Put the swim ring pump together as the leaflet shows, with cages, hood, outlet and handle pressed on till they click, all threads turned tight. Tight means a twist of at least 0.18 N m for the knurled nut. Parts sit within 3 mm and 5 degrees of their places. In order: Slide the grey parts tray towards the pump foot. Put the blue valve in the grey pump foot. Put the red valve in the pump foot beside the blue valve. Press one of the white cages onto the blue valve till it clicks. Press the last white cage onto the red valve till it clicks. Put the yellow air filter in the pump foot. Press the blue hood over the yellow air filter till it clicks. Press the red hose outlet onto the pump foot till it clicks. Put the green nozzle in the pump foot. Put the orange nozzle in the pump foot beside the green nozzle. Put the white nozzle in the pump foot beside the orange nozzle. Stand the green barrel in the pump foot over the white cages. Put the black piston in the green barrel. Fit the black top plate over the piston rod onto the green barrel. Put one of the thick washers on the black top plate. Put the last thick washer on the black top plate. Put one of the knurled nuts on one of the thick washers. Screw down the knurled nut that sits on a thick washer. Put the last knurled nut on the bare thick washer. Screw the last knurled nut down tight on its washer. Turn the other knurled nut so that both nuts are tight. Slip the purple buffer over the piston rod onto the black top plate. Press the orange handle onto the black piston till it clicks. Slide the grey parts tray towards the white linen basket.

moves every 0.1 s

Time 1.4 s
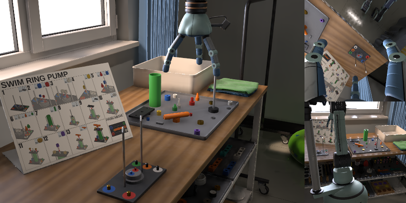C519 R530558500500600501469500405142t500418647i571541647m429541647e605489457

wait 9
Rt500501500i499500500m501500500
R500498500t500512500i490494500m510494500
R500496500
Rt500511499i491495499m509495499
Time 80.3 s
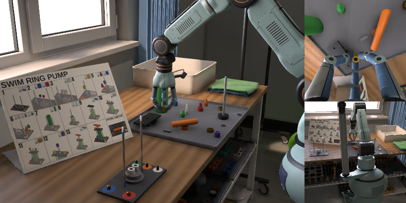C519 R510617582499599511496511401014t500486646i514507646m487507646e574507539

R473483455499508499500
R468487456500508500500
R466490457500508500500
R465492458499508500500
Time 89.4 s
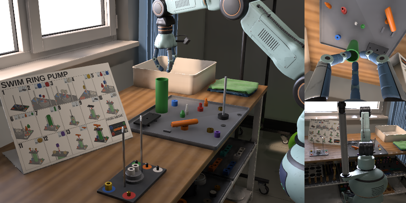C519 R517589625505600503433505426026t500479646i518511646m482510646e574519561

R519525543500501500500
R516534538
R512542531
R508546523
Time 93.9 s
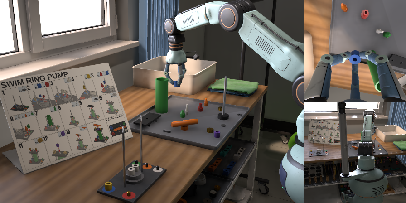C519 R529610643505600502432505427022t500480646i517509646m484509646e575530572

R506459469
R498470459
R489483452
R482493449
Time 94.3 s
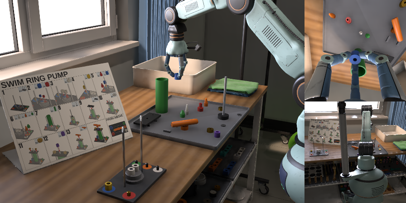C519 R528596626505600503432505427022t500480646i517509646m484509646e579514559

R478498449
R477502450
R476505450
R476507451
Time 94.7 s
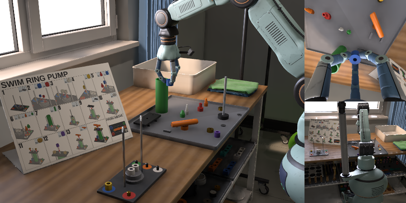C519 R517597602505600503432505427022t500480646i517509646m484509646e577508548

R475507451
R475506451
R476505451
R477505450i484489490
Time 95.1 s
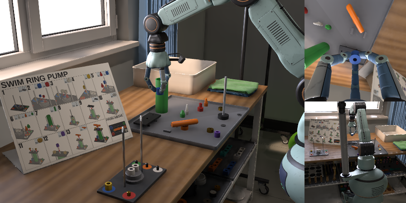C519 R506600580505600502432505427022t500480646i517509646m484509646e574507539

R478504451
R478503450
R478503450
R478502449
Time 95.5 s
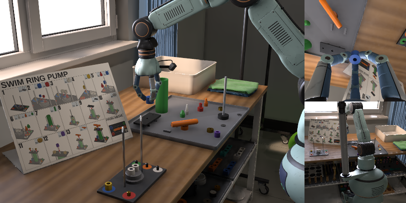C519 R496601558505600502432505427022t500480646i517509646m484509646e571507532

R479502449
R479501449
R479500449
R480500449499499500500
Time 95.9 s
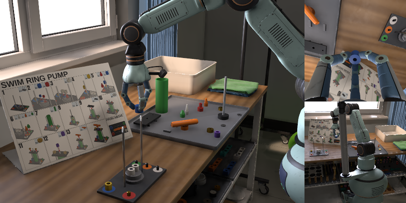C519 R487602535505600502432505427022t500480646i517509646m484509646e566509524

R481499449
R481499448
R481499448
R481499449
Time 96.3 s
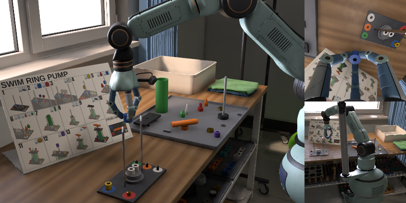C519 R479601512505600502433505426022t500480646i517509646m484509646e560514516

R481499448
R482500448
R482501448
R483503448
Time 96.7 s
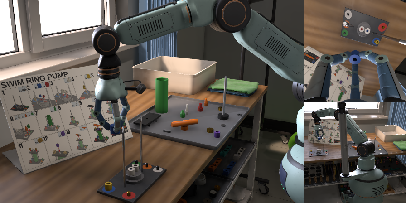C519 R471601489505600502433505426022t500480646i517509646m484509646e553522506

R484506448
R488513452
R493522457
R500533471
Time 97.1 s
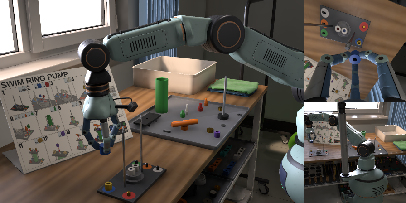C519 R467607471505600502433505426022t500480646i517509646m484509646e547535494

R506540486
R506538496
R503531499
R501523499
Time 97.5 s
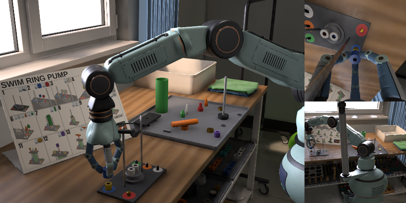C519 R469624467505600501433505426022t500480646i517509645m484509646e546538493

R500515500
R500507500
R500503500
hold
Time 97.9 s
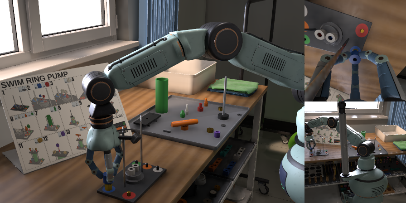C519 R469627467505600501433504426022t500480646i517509645m484509646e545539493

R500500500501500500500
hold
R500500500
hold
Rt500514494i484490491m516490491
hold
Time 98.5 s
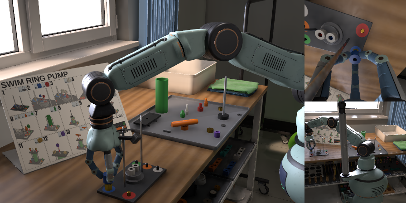C519 R469627467505600502433505426022t500480646i517509646m484509646e545539492

R500502500
R499503500
R499504500
R500503500
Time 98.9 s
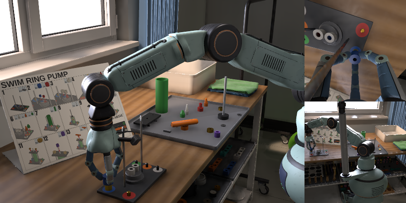C519 R469628467505600502433505426022t500480646i517509646m484509646e545540492

R500503501
R500504501
R500505500
R500505500
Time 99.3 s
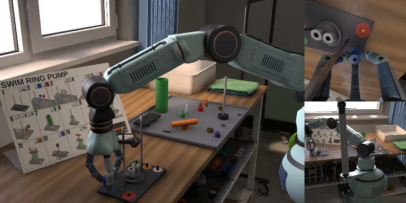C519 R469630467505600502433505426022t500480646i517509646m484509646e544541492

R500505500
R500505500
R500505500
R500504500
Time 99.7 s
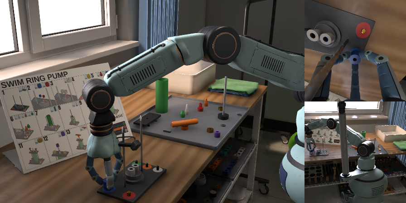C519 R469632467505600502433505426022t500480646i517509646m484509646e544542492

R500503500
R500501500
Rt500510496i489493495m510493495
hold
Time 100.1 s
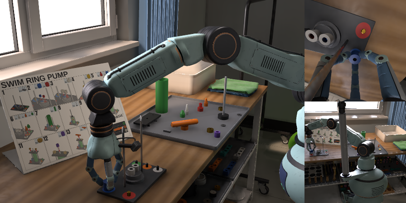C519 R469632467505600502433505426023t500480646i517509646m484509646e544542492

Rt500512494i487491493m513492493
R500504500t500518491i480488488m519488489
R500507500i479487487m520488488
R500509500t500519491i478486486m521487487
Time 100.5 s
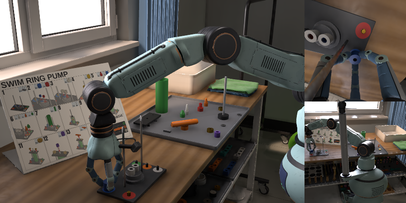C519 R469633467505600502433505426022t500480646i517509646m484509646e544542492

R500511500t500521489i475485483m524485484
R500512500t500524487i472484481m526484482
R499513501i470484479m529484479
R499513501
